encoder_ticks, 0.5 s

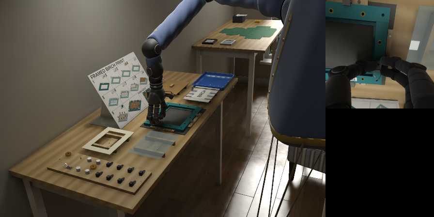R joints 97 49 -124 112 -62 -6 71, 656 -319 33, 0 0 -100, 17 98 0, 7, tips 0 -18 158, 15 10 160, -15 13 160. Torso joints 819. Base. Camera 228 1042 773, 26 -87 -43, -96 -26 -6
3150,2602,637,3324,1347,1975,2851,7,0,-18,158,15,10,160,-15,13,160,819,0,0,2048

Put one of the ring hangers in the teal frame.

3149,2605,636,3326,1352,1974,2826,4,0,-16,157,15,8,159,-15,12,160,819,0,0,2048
